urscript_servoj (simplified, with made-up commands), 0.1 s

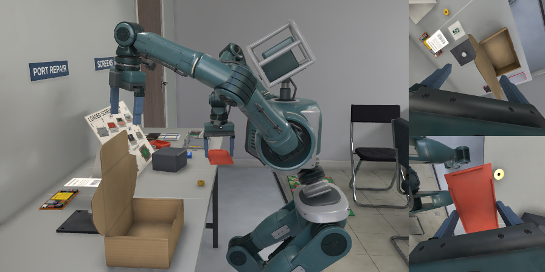R joints 146 15 -118 128 -45 57 -18, 266 -40 106, 0 -1 -100, 98 21 0, 86. L joints 145 42 -126 62 -59 106 -120, 493 375 331, 12 -2 -99, -72 69 -10, 110. Torso joints 266. Base. Camera 186 1331 504, 10 -97 -23, -100 -10 -1
right: servoj([2.5543, 0.2648, -2.0675, 2.2383, -0.7929, 0.9910, -0.3065])
right: rq_move(56)
left: servoj([2.5324, 0.7343, -2.1962, 1.0749, -1.0294, 1.8419, -2.1029])
left: rq_move(0)
set_torso([0.266])
set_base([0.000, 0.000, 0.0000])

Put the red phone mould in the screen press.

right: servoj([2.5560, 0.2654, -2.0654, 2.2383, -0.7911, 0.9928, -0.3062])
right: rq_move(68)
left: servoj([2.5339, 0.7357, -2.1962, 1.0771, -1.0296, 1.8419, -2.1021])
set_base([0.005, -0.027, 0.0000])
